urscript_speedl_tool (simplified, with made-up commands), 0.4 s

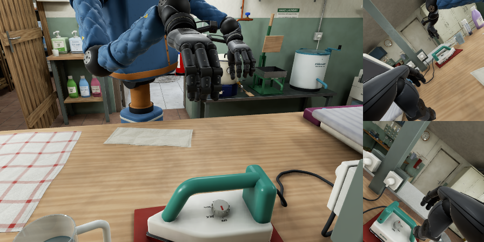R 40 137 423, 9 94 -34, 23 -35 -91, 52, tips 17 12 123, 27 81 125, 6 81 124, -16 81 121. L 202 203 842, 5 94 -32, -15 33 93, 68, tips 17 -4 123, 27 -89 125, 6 -89 124, -16 -89 121. Camera 399, 0 42 91, 100 0 0

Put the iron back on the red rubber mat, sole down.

right: speedl(in_tool([0.001, -0.001, 0.004, 0.00, 0.00, 0.00]), a=5)
right: rq_move(117)
right: set_thumb([0.000, 0.000, 0.000])
right: set_index([0.000, 0.000, 0.000])
right: set_middle([0.000, 0.000, 0.000])
right: set_ring([0.000, 0.000, 0.000])
left: speedl(in_tool([0.000, 0.000, 0.000, 0.00, 0.00, 0.00]), a=5)
left: rq_move(73)
left: set_thumb([0.000, 0.000, 0.000])
left: set_index([0.000, 0.000, 0.000])
left: set_middle([0.000, 0.000, 0.000])
left: set_ring([0.000, 0.000, 0.000])
